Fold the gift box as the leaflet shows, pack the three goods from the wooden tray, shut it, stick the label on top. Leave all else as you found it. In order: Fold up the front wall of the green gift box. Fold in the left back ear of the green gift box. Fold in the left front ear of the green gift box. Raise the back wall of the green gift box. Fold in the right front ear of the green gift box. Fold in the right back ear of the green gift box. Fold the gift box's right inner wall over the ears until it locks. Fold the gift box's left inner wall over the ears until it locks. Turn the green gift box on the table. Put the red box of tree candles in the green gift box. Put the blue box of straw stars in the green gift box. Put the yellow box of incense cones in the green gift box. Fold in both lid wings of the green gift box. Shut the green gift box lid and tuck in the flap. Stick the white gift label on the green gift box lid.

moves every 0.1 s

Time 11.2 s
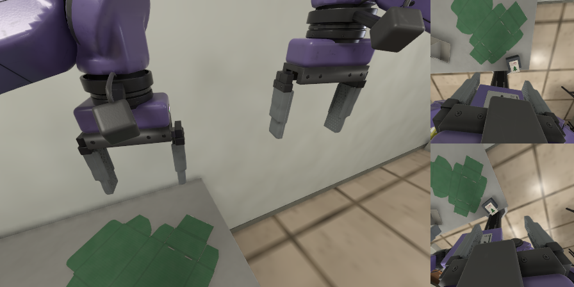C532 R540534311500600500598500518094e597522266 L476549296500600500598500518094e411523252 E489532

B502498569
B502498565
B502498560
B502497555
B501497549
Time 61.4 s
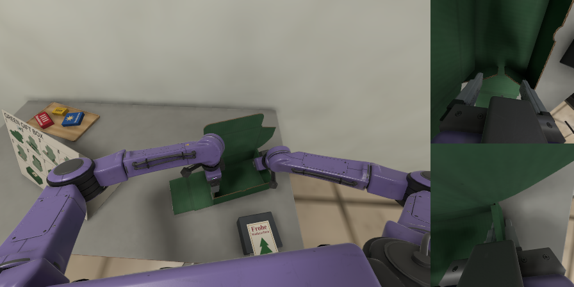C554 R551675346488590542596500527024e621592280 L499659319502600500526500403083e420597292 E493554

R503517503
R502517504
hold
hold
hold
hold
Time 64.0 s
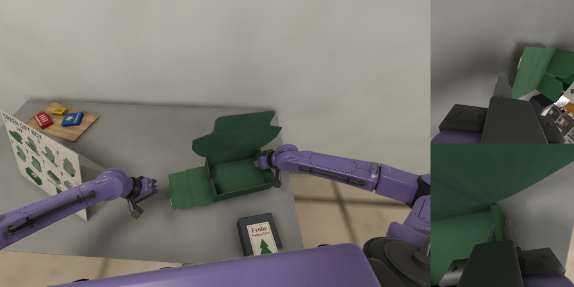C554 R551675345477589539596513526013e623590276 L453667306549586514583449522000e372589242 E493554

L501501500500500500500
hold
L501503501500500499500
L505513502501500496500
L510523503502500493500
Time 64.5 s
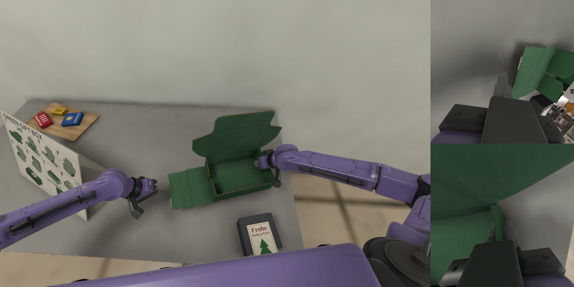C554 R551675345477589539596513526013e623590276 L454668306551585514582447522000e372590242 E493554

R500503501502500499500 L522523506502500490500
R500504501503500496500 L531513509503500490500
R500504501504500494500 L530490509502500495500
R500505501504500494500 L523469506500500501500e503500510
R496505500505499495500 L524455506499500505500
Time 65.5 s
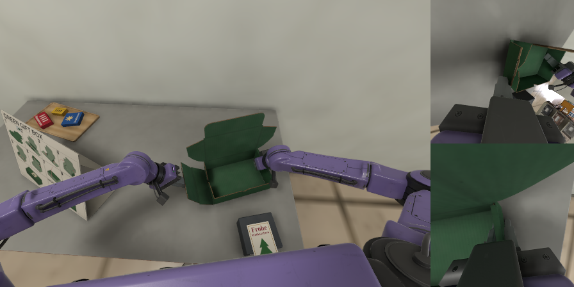C554 R551675345489591541596500526013e621592280 L477652313551585514582447522000e380594260 E493554

L548481514499500506500e535507547
L548488514499500506500e539505546
R500506502503500501500 L545495513499500506500e540505541
L540502512498500506500
L527511508498500506500
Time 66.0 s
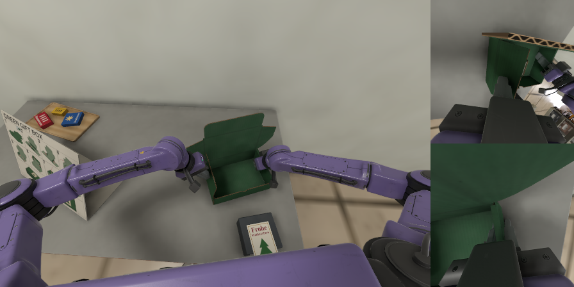C554 R551675345489591541596500527013e621591280 L497647318543589512586455523000e396596278 E493554

L514517505498500507530
L504523502498500507500
L499524501498500508540
L496525499498500508500e510506504
L494523499498500508516e509506503
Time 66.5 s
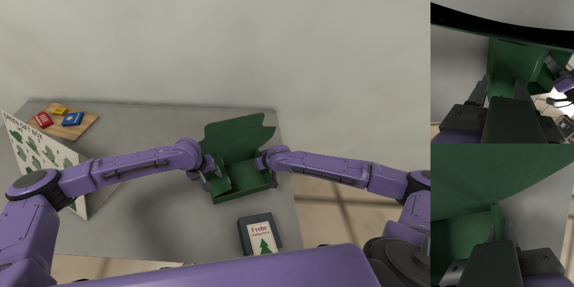C554 R551675345489591541596500527013e621591280 L500655319533594510591466525056e404597284 E493554

L494523499497500509500e510505504
L496521501498500509500e513503506
L500521505503499510500e517503508
R500506502 L501521510508497512490e519503509
L500519514513496513500e520503509
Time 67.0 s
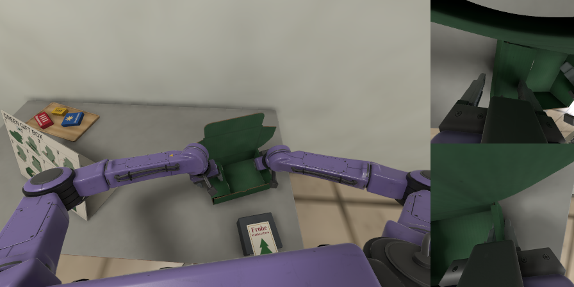C554 R551675345489591541596500527013e621592280 L499664320520597511594478525064e409599286 E493554

L497518517516496515489
L494516520517497515500
L493514521517497516490
L493514520516498516500
L494513517514499516492e524505506
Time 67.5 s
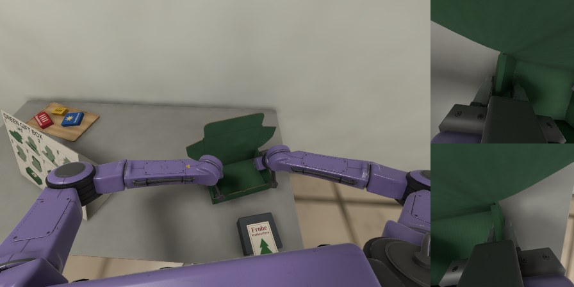C554 R551675345489591541596500526013e621592280 L497671327497594535596493526043e419599290 E493554

L495510513511500511500
L497507508507500506495
L496505504
L495505502501499501490
L493504501
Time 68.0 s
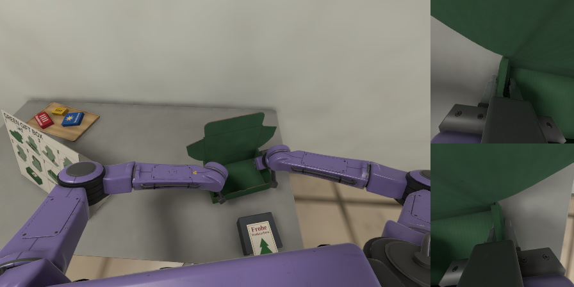C554 R551675346490591541597499526013e621592280 L495673330489589545597498526023e422600291 E493554

L495504501499500502490
L495503501499500502490
L497503501499500501492
L498503501499500501492
L499503501499500500494
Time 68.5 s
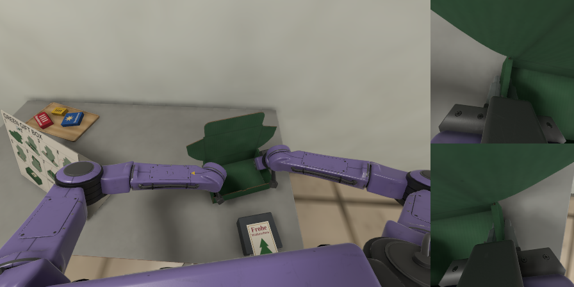C554 R551675346490590541597499526013e620592280 L493673330488589545597500526013e421599291 E493554

L499502501499499500494
L499502501499499500494
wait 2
L499503501499499500508
L500504501
L500506501
L500507502500500500508
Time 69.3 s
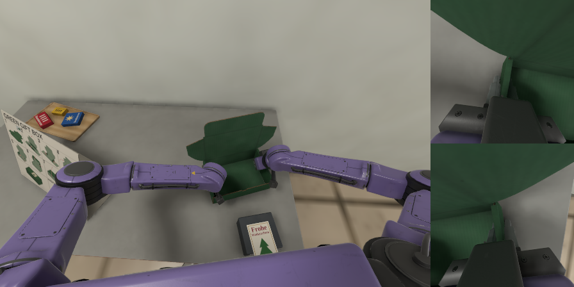C554 R551675346489590541597499526013e620592280 L493673330488589544596500526013e421599291 E493554

L500510502
L500513502
L499517501499500500508
L499519501
L499517501499499499508
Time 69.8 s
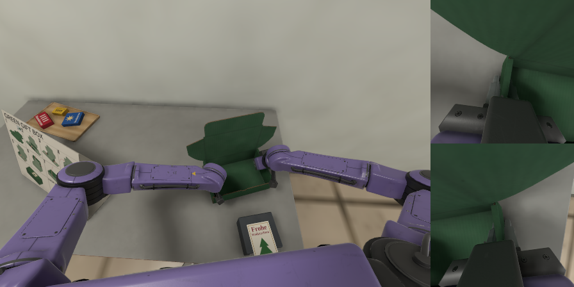C554 R551675346490590541597499526013e620592281 L493674330488589544597500526015e422600291 E493554

hold
hold
hold
R499506501 L499515502501500501510
L499516503501500501503e503509496
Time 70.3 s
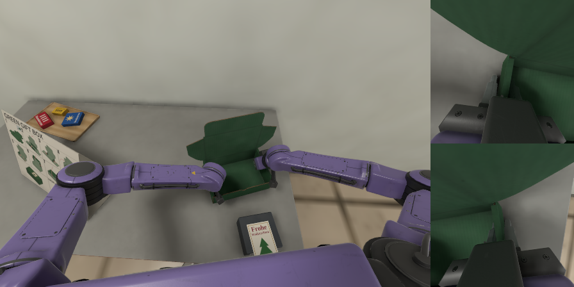C554 R551675346490590541597499526013e620592281 L494675330489590543597499526024e421600291 E493554

hold
L498516503
hold
L498515503503499502500
hold
hold
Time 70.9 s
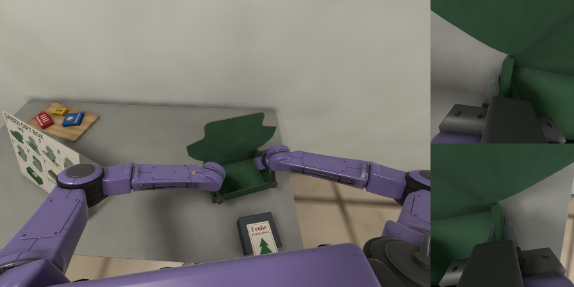C554 R551675346490590541597499526013e620592281 L494675330490590541597499526017e421601291 E493554

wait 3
R499503501 L498508504504499502491
R499498501 L498498504
R499483501e507496492 L498482504
R499465501 L499464504
R499450499 L499449501503499501494e492480506
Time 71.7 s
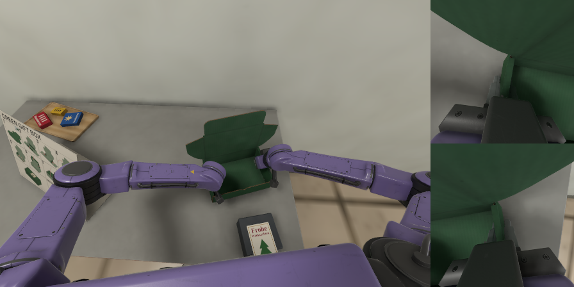C555 R551670345489589543597500525013e622590277 L493670328489590543597500526013e420598289 E493554

R499448498 L499447499e493478506
R499465498 L499463500e495484504
R500483500 L500482502500499500500e498492502
R500497500 L500495502
hold
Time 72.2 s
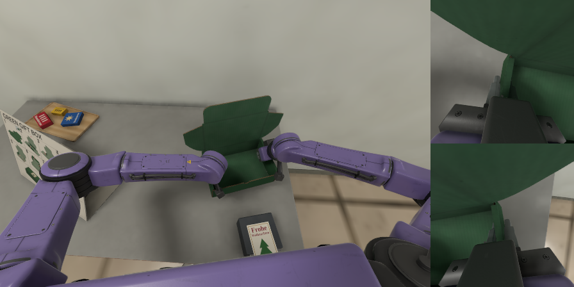C555 R551656345488589544597500525013e624585276 L493656329488589544597500526013e418592292 E493554

hold
R499499498 L500499500
R499495499e500495500 L500494500e500495500
R500488499e500487500 L500487501e500487500
R500481499e500480500 L500480501e500480500
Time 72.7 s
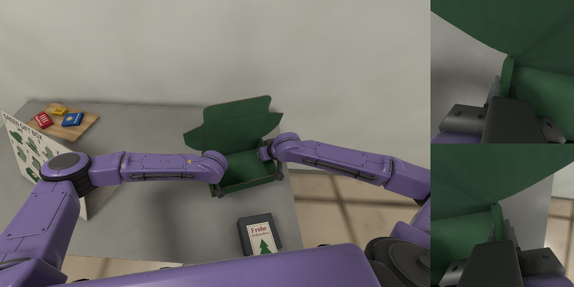C555 R551656345488589544597500526013e624585276 L493656329488589544597500526013e418592292 E493554

R500480498e500479501 L500480500e500479500
R499486498e499485501 L499485500e500485500
hold
hold
hold
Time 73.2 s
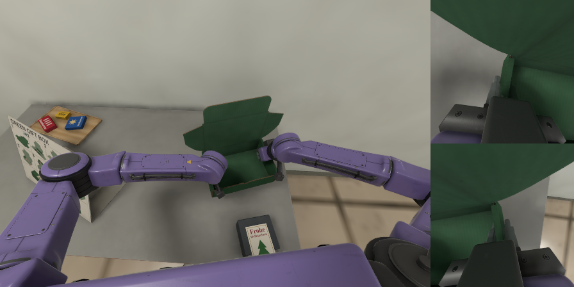C555 R551656345488589544597500525013e624585276 L493656329488589544597500525013e418593292 E493554

hold
hold
hold
Le502490504
Le504481507
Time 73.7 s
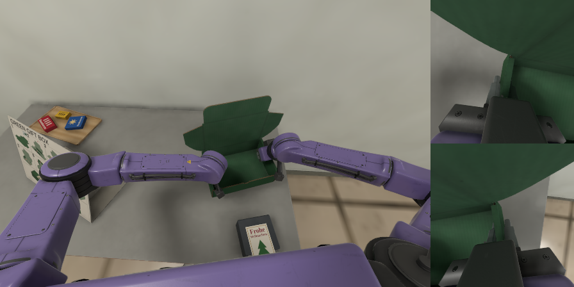C555 R551656345488589544597500525013e624585276 L493656329488589544597500525013e418592292 E493554

Le505477508
hold
hold
hold
hold
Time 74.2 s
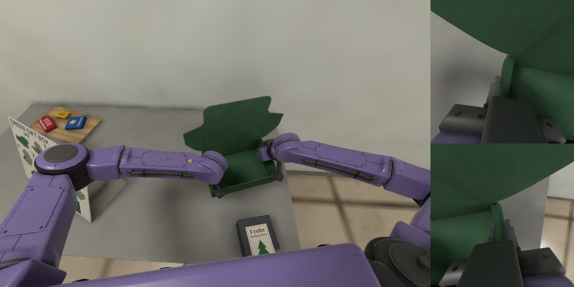C555 R551656345488589544597500525013e624585276 L493657329488589544597500525013e419586294 E493554

B500500499
B500500495
B500500488
R500500499 B500500481
B500500475
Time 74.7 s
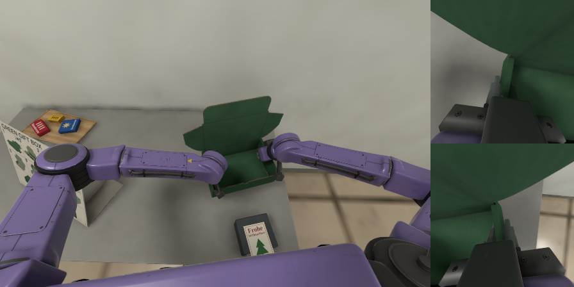C555 R551656345488589544597500525013e624585277 L493657329488589544597500525013e418586293 E493554

R501500499 L501499501 B500500469
B500500462
L501499500 B500500456
L501499500 B500500451
R501500498 B500500446
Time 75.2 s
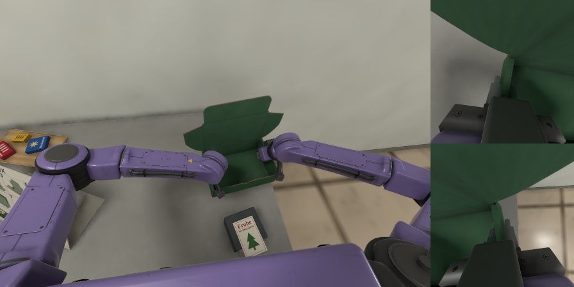C555 R551656345488589544597500526013e623585278 L493657329488589544597500526013e418586292 E493554

B500500441
B500500437
B500500432
B500500428
B500500424
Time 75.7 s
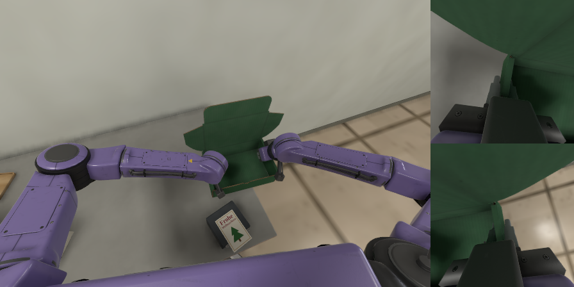C555 R551656345488589544597500525013e623585279 L493657329488589544597500525013e417586291 E493554

B500500422
L500499501501499500500 B500500419
R500500498 B500500417
B500500415
L500499500 B500500413
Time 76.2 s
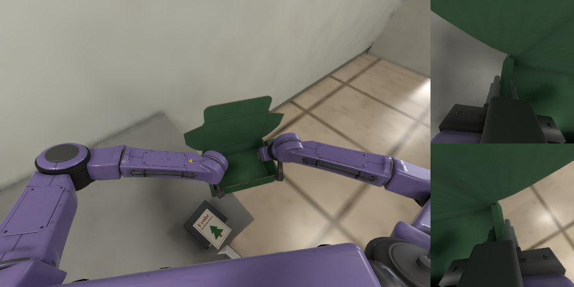C555 R551656345489589544597500525013e623585279 L493657329489589544597500525013e417586291 E493554

R500501498 B500500413
B500500413
B500500413
B500500413
B500500415
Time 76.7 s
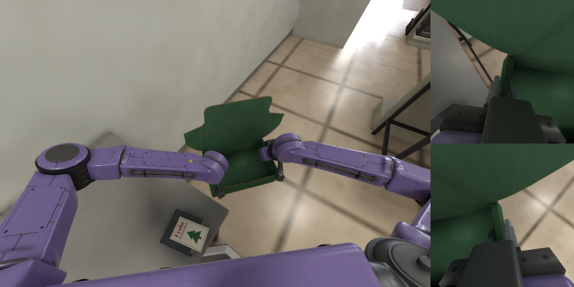C555 R551656345488589544597500525013e623585279 L494657329488589544597500525013e417586291 E493554

B500500417
B500500420
B500500422
B500500426
B500500429
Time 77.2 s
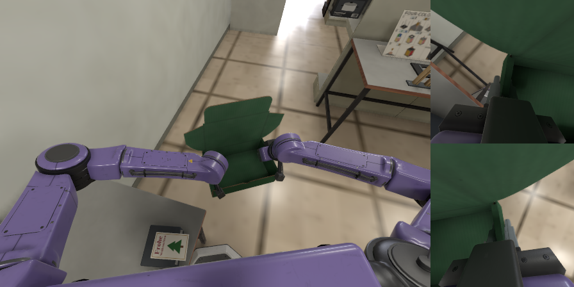C555 R551657345488589544597500525013e623585278 L493657329488589544597500525013e417586292 E493554

B500500434
R499500499 B500500438
B500500443
B500500448
B500500453
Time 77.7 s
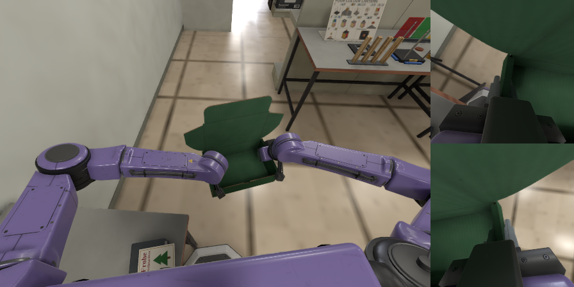C555 R551656345488589544597500525013e624585278 L493657329488589544597500525013e418586292 E493554

B500500459
R498500499 B500500465
L498500501 B500500471
B500500478
B500500484
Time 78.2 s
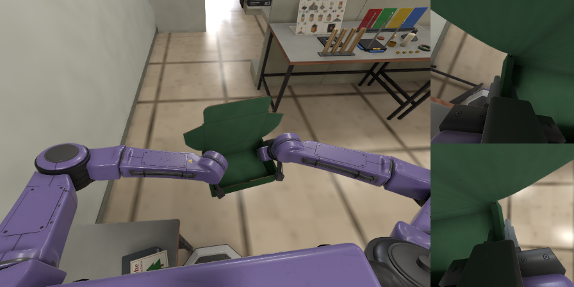C555 R551656345488589544597500525013e624585276 L493657329488589544597500525013e419586293 E493554

R498500499 L498499500 B500500491
L499499500
hold
hold
R500500500500500500500 L500500500500500500500
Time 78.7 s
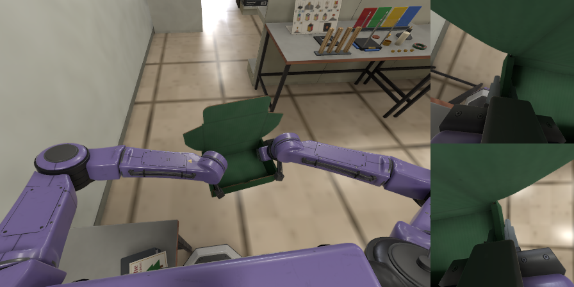C555 R551656345488589544597500525013e625585276 L493657329488589544597500525013e419586294 E493554

B496500500
B489500500
B481500500
B475500500
B469500500
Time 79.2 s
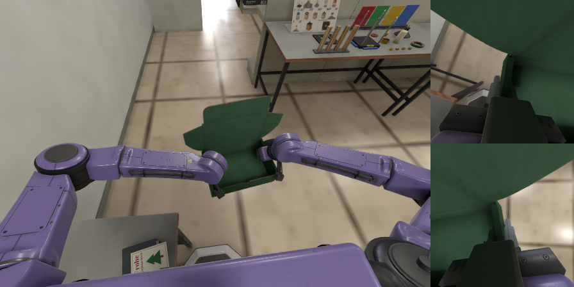C555 R551657345488589544597500525013e624585277 L493657329488589544597500525013e419586295 E493554

B463500501
B456500501
B451500501
B446500501
R500498498 B441500502
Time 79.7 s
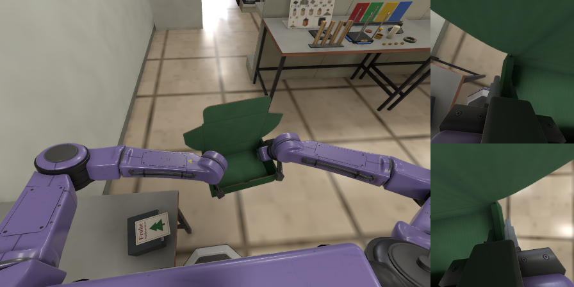C555 R551657345488589544597500525013e624585279 L493657329488589544597500525013e419586297 E493554

B437500502
B434500502
B431500501
B428500501
B427500502
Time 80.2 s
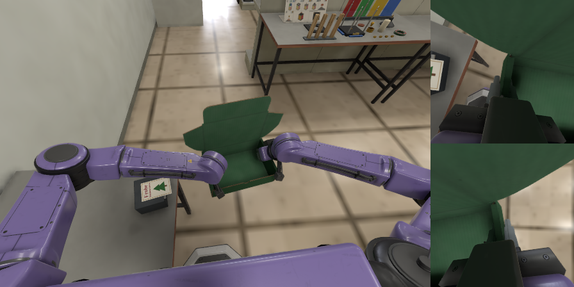C555 R551656345488589544597500525013e624585279 L493657329489589544597500525013e419586298 E493554

B426500502
B426500502
B426500501
B427500502
B428500502
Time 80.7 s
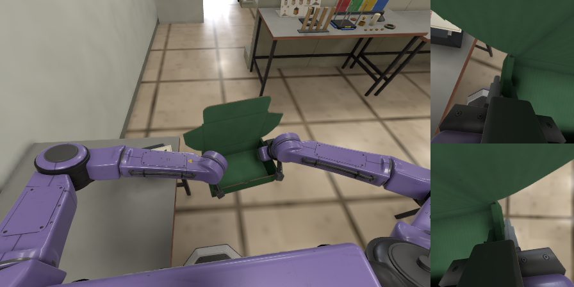C555 R551656346488589544597500525013e624585280 L493657329488589544597500525013e419586298 E493554

B430500502
B433500501
B437500501
B442500501
B446500501
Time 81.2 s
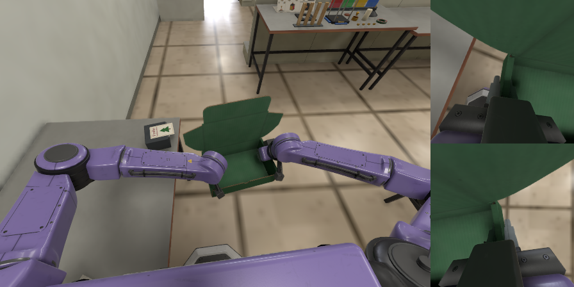C554 R551656346488589544597500525013e624585279 L493657329488589544597500525013e419586297 E493554

B451500501
B456500501
B462500501
B468500501
B475500501
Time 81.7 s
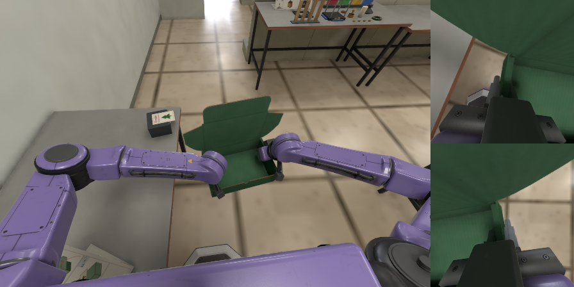C554 R551656346488589545597500525013e624585278 L493657329488589544597500525013e419586296 E493554

B482500501
B489500500
hold
hold
hold
